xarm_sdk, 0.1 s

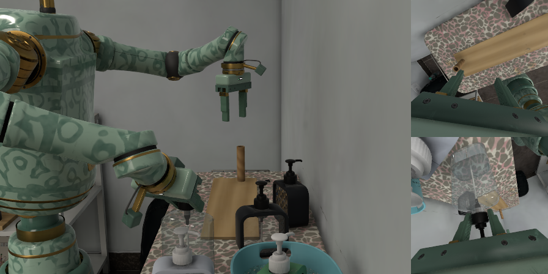R 441 -331 924, 30 70 -65, -92 39 0, 36. L 518 221 992, 0 0 -100, -59 -81 0, 70. Base. Camera 553 -1241 1260, -8 97 -22, 100 8 -3
right.set_servo_cartesian([440.5, -331.4, 924.2, -179.8, 49.3, -113.1])
right.set_gripper_position(276)
left.set_servo_cartesian([518.1, 221.1, 992.4, 180.0, -0.3, -36.2])
left.set_gripper_position(538)
base.move(0.0, 0.0, 0.0)

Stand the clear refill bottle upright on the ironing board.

right.set_servo_cartesian([440.9, -331.4, 924.1, -179.7, 49.3, -113.0])
right.set_gripper_position(509)
left.set_servo_cartesian([518.1, 221.5, 992.2, 179.9, -0.3, -36.2])
base.move(0.1, 0.1, 0.0)
